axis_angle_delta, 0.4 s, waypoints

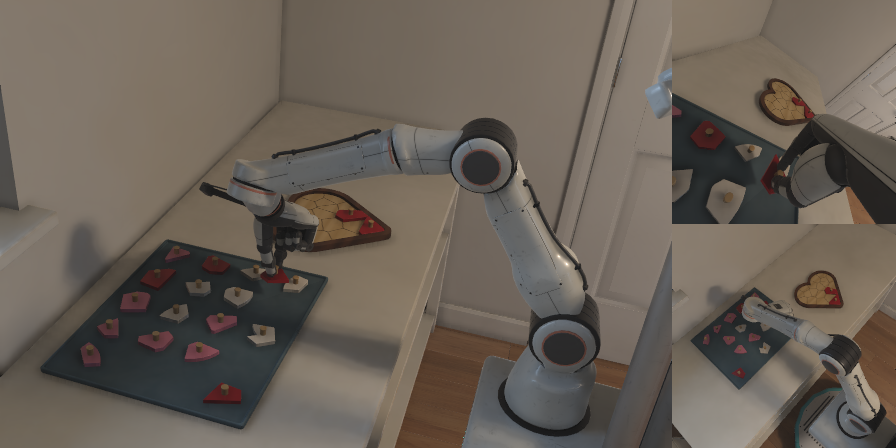R 648 -101 861, 1 0 -100, -14 -99 0, 0, tips 21 51 177, 23 81 178, 9 63 92, -14 59 82, -31 58 74. Base. Camera 157 1191 1775, 24 -83 -50, -95 -31 7

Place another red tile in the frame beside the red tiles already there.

position: -3.3 -15.2 0.1; rotation: -0.04 -0.01 -1.00 17.8; gripper: 0.0; thumb: 0.0 0.7 -0.2; index: 0.1 -0.6 -0.2; middle: 0.0 0.0 0.0; ring: 0.0 0.0 0.0; little: 0.0 0.0 0.0
base: 0.0 0.0 0.0
